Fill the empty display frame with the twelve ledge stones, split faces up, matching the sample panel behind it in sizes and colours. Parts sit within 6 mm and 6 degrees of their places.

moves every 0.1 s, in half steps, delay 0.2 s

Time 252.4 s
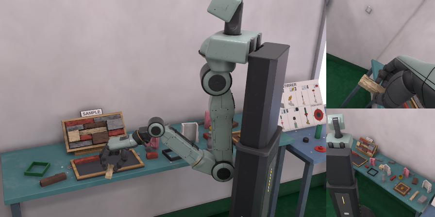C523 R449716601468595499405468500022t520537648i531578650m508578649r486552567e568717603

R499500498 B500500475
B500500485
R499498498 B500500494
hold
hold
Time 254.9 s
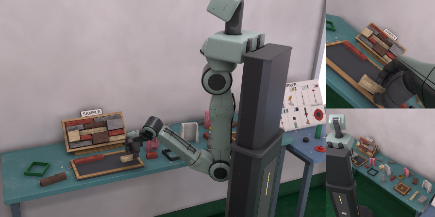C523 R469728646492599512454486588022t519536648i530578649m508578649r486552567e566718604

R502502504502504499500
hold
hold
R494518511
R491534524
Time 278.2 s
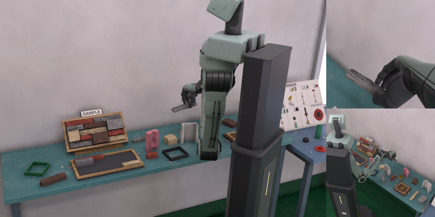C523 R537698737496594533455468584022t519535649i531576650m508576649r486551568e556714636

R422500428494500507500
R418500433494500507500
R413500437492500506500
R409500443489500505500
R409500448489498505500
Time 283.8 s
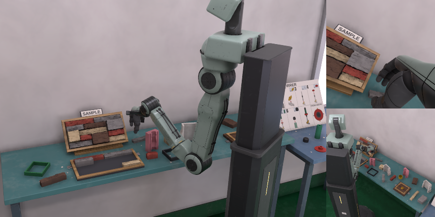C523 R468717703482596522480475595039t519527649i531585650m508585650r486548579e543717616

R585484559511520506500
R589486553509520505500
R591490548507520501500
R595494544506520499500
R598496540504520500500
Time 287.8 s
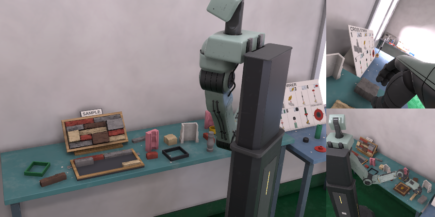C523 R657720748517595527589473536039t519527649i531585650m508585650r486548580e580706648

R476548515472500520500
R479558512475498516500
R484566508481498511500
R490560502490500507500
R498542501
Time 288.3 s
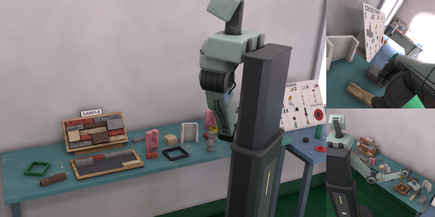C523 R650733750503600504591495541039t519527649i531585650m508585650r486548580e583700658

R500526500
R499512498t500502500i500498500m500498500
R499506498t500506500i500494500m500495500
Rm500495500
Rt500505500i500494500m500495500
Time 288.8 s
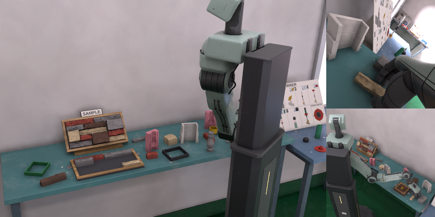C523 R649744750500600500591500541038t519527649i531585650m508585650r486548580e583699658

R500500500t500504500i500494500m500495500
Rt500504500i500497500m500495500
R500500500t500499500i500500499m500495500
Rt501506499i499496499m500498499
Rt501515496i499492498m499495497r500500497
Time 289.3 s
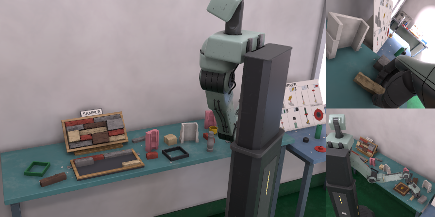C523 R649744750500600500591500541025t519533649i531577651m508577650r486548580e582699658

Rt502523493i498488497m499492496r500500496
Rt502524493m499491496
R500496500i498488496m500490496r500500497
R500478500502500499500t503523493r500500497
R496456497505500497500r500500497
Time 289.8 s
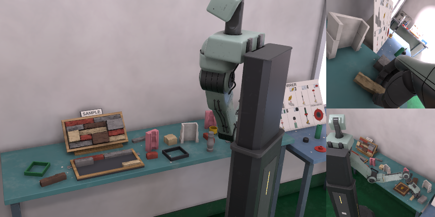C523 R649744750500600500591500541022t519535649i531576650m508576650r486548576e582699658

R487436491508498494500r500501497
R476424482510496493500r500501497
R458428471510492493500
R441440464510488493500r500501497
R428454454510486493500
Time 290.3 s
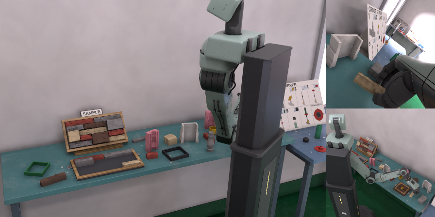C523 R645729747505600507590493542022t519535649i531576650m508576649r486549571e580702655

R418464448509486496500
R415470445509484496500r500501498
R414472443508484494500
R411472447509484496500
R410474449507482497500
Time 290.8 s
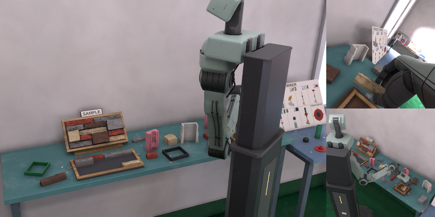C523 R624718734510598518583482553022t519535649i531576650m508576649r486551568e569712639

R410476454505482497500
R407480457505482497500
R403482463504480498500
R401484467502478499500
R401488473498478501500
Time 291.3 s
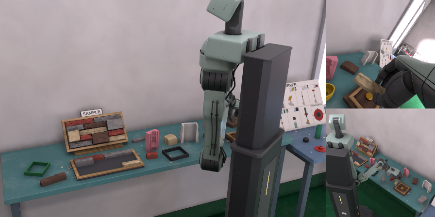C523 R599711722510596527572474564022t519535649i531576650m508576649r486551567e558717620

R399492479498478501500
R398494484496478502500
R396498489495476503500
R396500489495476503500
R396500489495476504500
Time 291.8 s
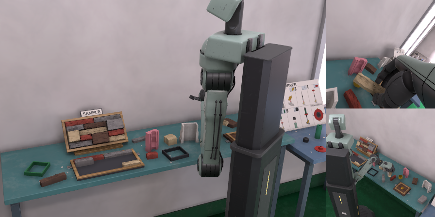C523 R571708715506596528557474578022t519535649i531576650m508576649r486551567e555718609

R398500484495478504500
R398500479495478504500
R398500475496478506500
R401500471498478505500
R401500467498478505500
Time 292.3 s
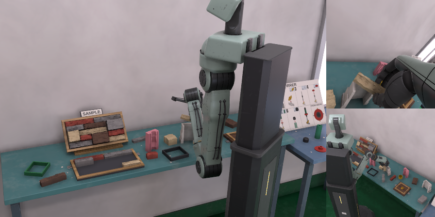C523 R542708711498597524540478589022t519535649i531576650m508576649r486551567e554718608

R402500464498478505500
R404500461500478504500
R405500458501480506500
R405502454501480506500
R406502451500480504500
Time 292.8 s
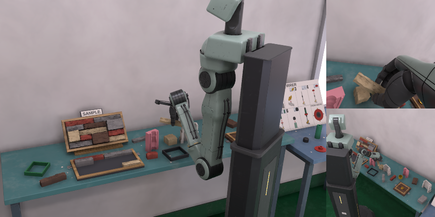C523 R515708701491597523523479595022t519535649i531576650m508576649r486551567e554718606

R408504450500480504500
R406506451500480504500
R406508451499480503500
R406508451500480500500
R408510450500480500500
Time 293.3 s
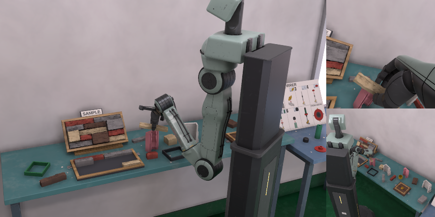C523 R490709687484596522506479598022t519535649i531576650m508576649r486551567e554718607

R408514450499480498500
R408518450498480496500
R408522450497480495500
R410524449497480493500
R410528449497480488500
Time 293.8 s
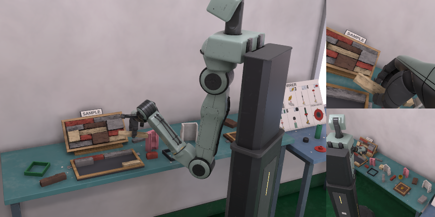C523 R464713673483597519488479597022t519535649i531576650m508576649r486551567e546718609

R413532450497480488500
R415538449497480488500
R422544455498482490500
R431546462498486492500
R454546473497490495500
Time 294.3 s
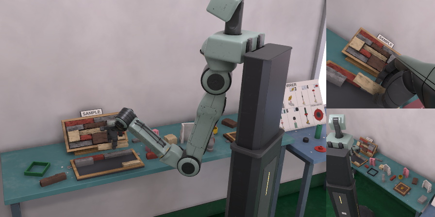C523 R441722659491599515468483593022t519535649i531576650m509576649r486551567e533716610

R476544487496494497500
R491528495
R499510498
hold
hold
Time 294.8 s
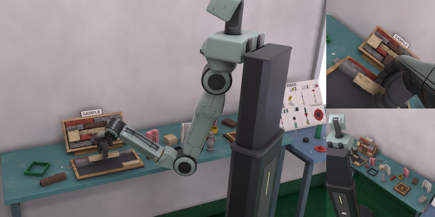C523 R432733654495599513462486591022t519535649i531576650m509576649r486551567e529715610

hold
R497502504492500497500
R496506506481500493500
R497508508478500490500
R498508505
R499508503
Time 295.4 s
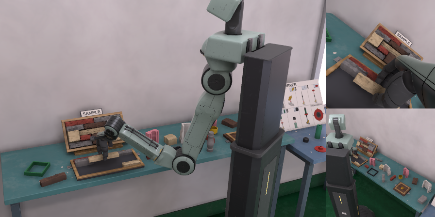C523 R432734654497600506462494592022t519535649i531576650m509576649r486551567e526714611

R500508500500502500500
R501508502
R499510503500500500500
R499510503
R498510501
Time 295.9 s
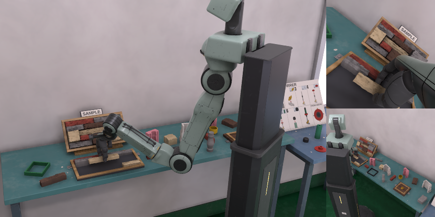C523 R432736655500600500462500593022t519535649i531576650m509576649r486551567e524714612

R500510500
R500510500
R500510500
R500510500
R500508500
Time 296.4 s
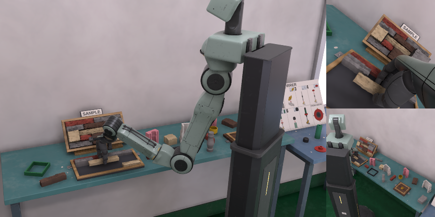C523 R431740655500600500462500593022t519535649i531576650m509576649r486551567e525714612

R502504499
hold
R500500500
hold
R500500500t503518495i499490497m499492498
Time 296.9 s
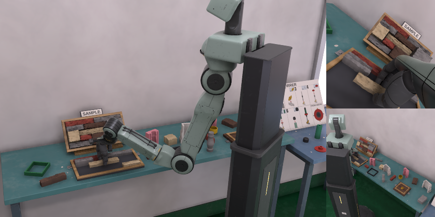C523 R432742655500600500462500593022t519535649i531576650m509576649r486551567e526714612

R500502500t501507498i500496499m500497499
Rt500499500i500501500m500501500
hold
hold
Rt500500499i500501500m500502500
R501498502t500501500
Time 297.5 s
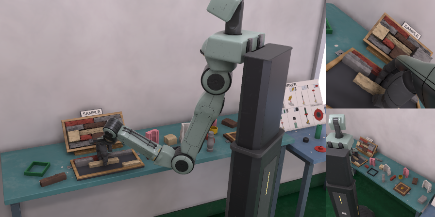C523 R432742655500600500462500593025t519532649i531577650m508577650r486551567e526714612

R500476500502500504500t500497500i500504500m500506500
R497446499502500510500t500494500i500507500m500510500r500498505
R486430489506496517500m500507500r500497508
R471430480509494524500t500497500m500503500r500497508
R452450469509492529500t501500500r500499507
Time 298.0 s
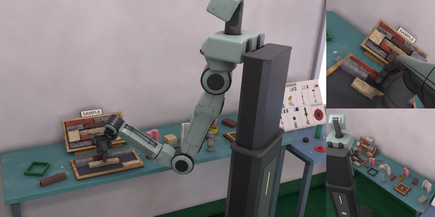C523 R431734655494600502462496592036t519528649i531583650m508584649r486550570e526714612

R436474462510490531500r500500505
R422486457508488527500
R414490454505486520500
R409488452502486510500
R407486453500486504500
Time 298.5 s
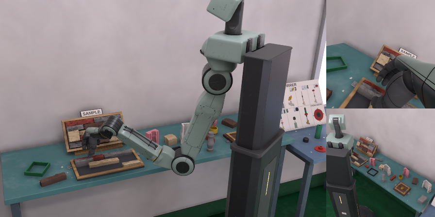C523 R413723645469595509457478587039t520527649i531585650m508586649r486548579e526714609

R407486453498488501500
R410486454497488499500
R420486460496490497500
R436490468496492497500
R462494480
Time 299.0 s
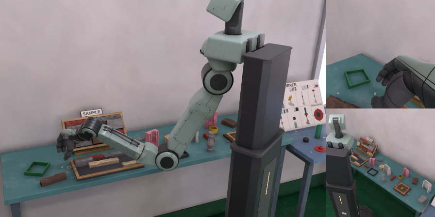C523 R388720632467594504447478582039t520527649i531585650m508586649r486548579e508707607

hold
hold
hold
hold
hold
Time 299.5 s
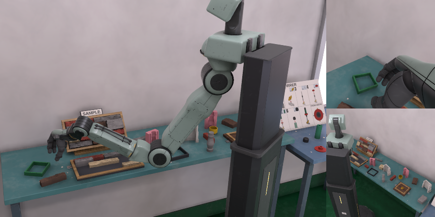C523 R381718629468595502445479581039t520527649i531585650m508586649r486548579e500703606

R495514489499500487500
R493528475498500477500
R489536463499498470500
R488546461497498466500
R489554468497500470500
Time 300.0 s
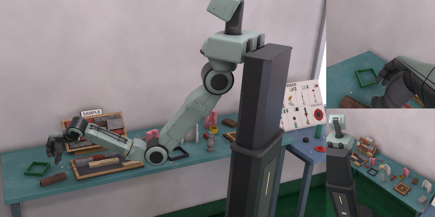C523 R380723625479598501443486581039t520527649i531585650m508586649r486548579e496700605

R493560475499500478500
R498554486499500487500
R500542496t500502500i500499500m500499500
R500524500t500503500i500498500
R501512502t500508498i499496499m500497499r500501498
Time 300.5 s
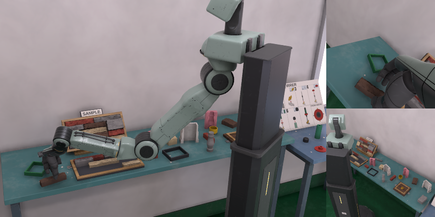C523 R379738618501600500441500581039t520527649i531585650m508586649r486548579e486692602

Rt500502500i500497500m500498500r500500501
R500504500t500503500i500495500m500496500r500500501
Rm500497501
Rt500503500i500495500m500496500
Rt500503500i500498500m500496500
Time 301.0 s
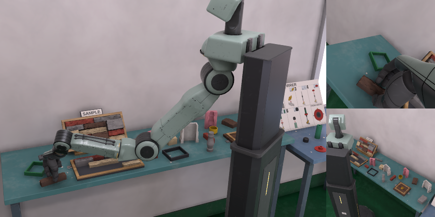C523 R379741618500600500441500581029t520532648i531579650m508582649r486548580e486692602

Rt499500500i500501500m500495500
Rt500498500m500496500
Rt500505499i499496499m500499499
Rt501515497i499491498m499496498r500500497
Rt502524494i499488497m499493497r500500496
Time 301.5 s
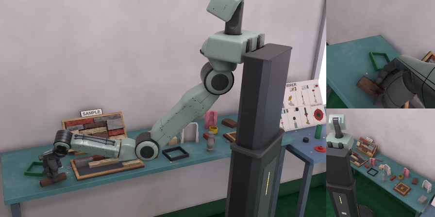C523 R379741618500600500441500581027t520532649i531579650m508577650r486548580e486692602

R500496500t502522493i499489497m499491496
R503480501501500502500t502522493i498488496m500490496r500500497
R503458501501500506500i498487496m500489496r500500497
R510438507501500511500r500500497
R519426513501502517500r500501497
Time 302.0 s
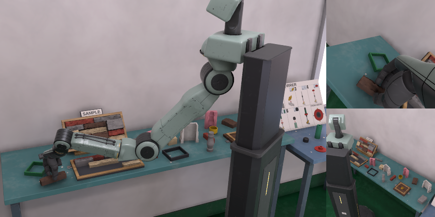C523 R379738618499600500441499581022t519536648i531577650m508577649r486548575e487693602

R534436526504504522500r500501497
R548454537504504527500
R560472549504506527500r500501497
R572484559506508526500
R576492564505510520500
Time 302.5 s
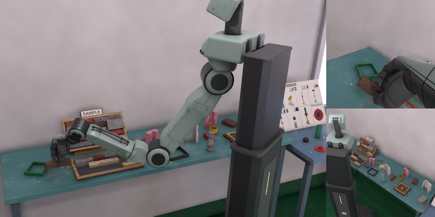C523 R387722625478598503445485582022t519535648i531576650m509577649r486549571e498701603

R577496566503510512500t503522493r500501498
R573498567502510504500
R573500567498510496500
R570500564494508487500
R565500563488506479500
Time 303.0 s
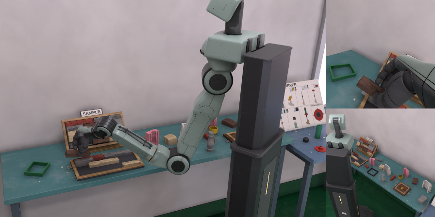C523 R408720643466594508455477586022t520535648i531576650m509577649r486551567e520712608

R554498559482506475500
R543498550478504473500
R535502541478502471500
R530506537478502473500
R526512532481502474500
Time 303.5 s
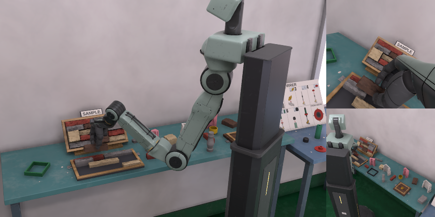C523 R425721658486599494456499590022t520535648i531576650m509577649r486551567e520712615

R522520527482502475500
R516530519486500480500
R508536512491500485500
R504526505496500491500
hold
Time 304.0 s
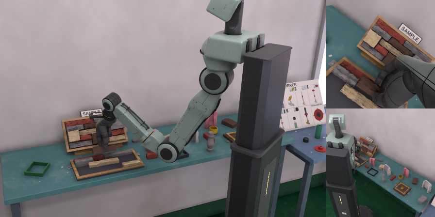C523 R432727665508597477460524588022t520535648i531576650m509577649r486551567e512707624

R500500500
hold
hold
R500502500
R500506500500502500500
R502508499
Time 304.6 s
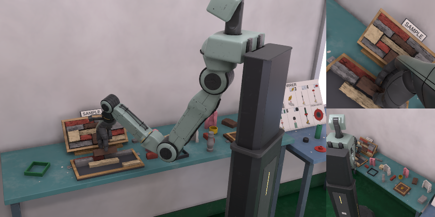C523 R432729665510597476461526588022t520535648i531576650m509577649r486551567e511707624

R502510499
R500510500
R497510499
R496508497
R496508497
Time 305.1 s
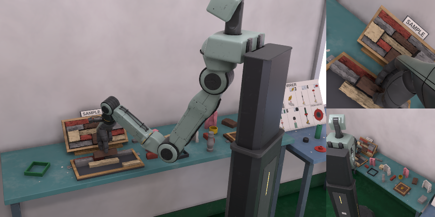C523 R432732665510597476461526589022t520535648i531576650m509577649r486551567e512708624

R496508500
R497508504
R499504503505500502500
R501502497513500505500
R503500492518500509500
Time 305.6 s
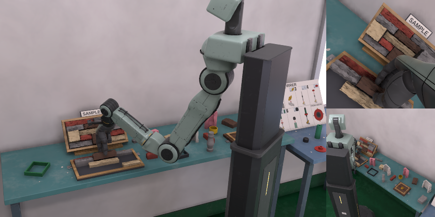C523 R431735665510597476461526589022t520535648i531576650m509577649r486551567e513708623

R503502492520500510500
R503502492522500510500
R503504492521500508500
R504508494516500506500
R501510497
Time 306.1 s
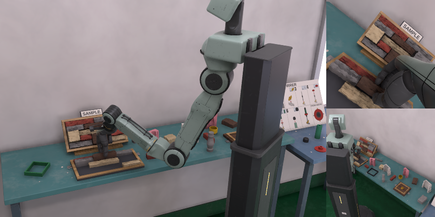C523 R431735664503600492460508591022t520535648i531576650m508576649r486551567e520712618

R500510500501500502500
hold
hold
Rt503521494i498488497m499491497r500501500
R500502500t501510498i499494499m500496499
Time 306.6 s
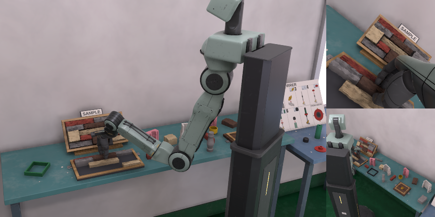C523 R432738663500600500460500592022t520535648i531576650m508576649r486551567e524713615

Rt500499500i500500499m501500500r500499500
R500502500i500501500m500501500r500499500
hold
Rt500500499i500501500m500501500
R500494500t500501500i500500499m500500499
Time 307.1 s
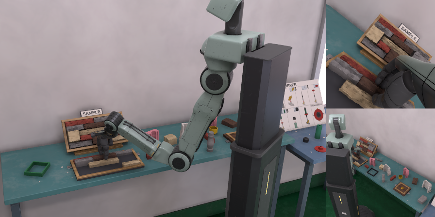C523 R432738664500600499460500592026t520533649i531578650m509578650r486551567e524713615

R503472501503500505500t500498500i500503500m500503500
R511446504507502510500t500494500i500507500m500507500r500499504
R534436511508506512500t500490500i500511500m500510500r500498507
R558438521509508514500t500489500i500512500m500511500r500498509
R578452530508512512500t500489500i500512500m500512500r500499507
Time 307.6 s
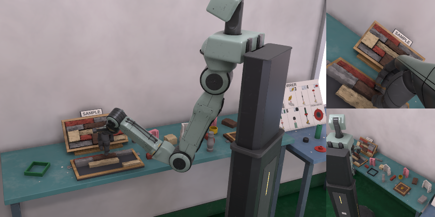C523 R433730664495600503462495592034t520529649i531582650m509583650r486550569e525714615

R589464535509514509500t500489500i500511500m500512500r500500505
R593470538509514509500r500500503
R593472538509516509500
R593474538508516507500r500500501
R592476541507516506500
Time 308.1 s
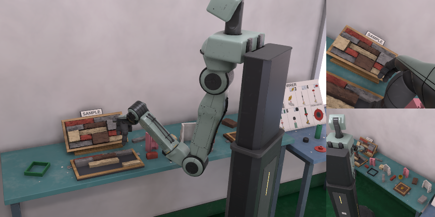C523 R456718674484598512474484595066t520514649i531599650m509599650r486549579e539717612

R590480542506516504500
R591484544505518502500
R592486545503518501500
R590488546502518499500
R589492549501518497500
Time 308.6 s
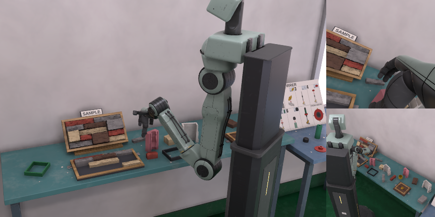C523 R481712685481596520490478597068t520513649i531599650m509600650r486549579e553718607

R590496551500518496500
R588498552499520494500
R588500552499520494500
R588500552499520494500
R589500549499520494500
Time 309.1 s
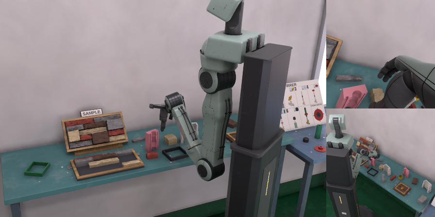C523 R506710699487597522506479598068t520513649i531599650m509600650r486549579e555718605

R591502548500520496500
R591502548503520496500
R593500547505520496500
R592500545505520496500
R593502543505522496500
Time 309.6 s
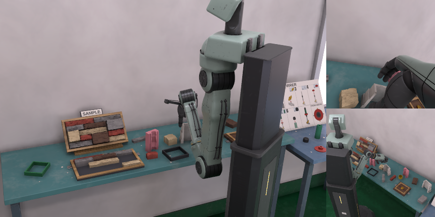C523 R532710712494597524523478595068t520513649i531599650m509600650r486549579e554718608

R593502543507522497500
R590502546508520498500
R588504552506518499500
R585506559504518498500
R582506563504518498500
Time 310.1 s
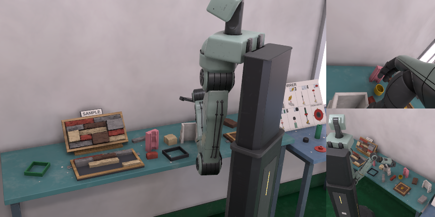C523 R557710725500596529540473588068t520513649i531599650m509600650r486549579e554718612

R580508567504518498500
R577508570504516500500
R575508571504516500500
R573510572502516499500
R572510574502514499500
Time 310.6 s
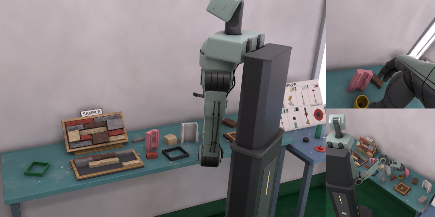C523 R580712743504595531553472580068t520513649i531599650m509600650r486549579e557716627

R571510577503514501500
R571510577503514501500
R570510578502514499500
R567510577502512499500
R564508576503512501500
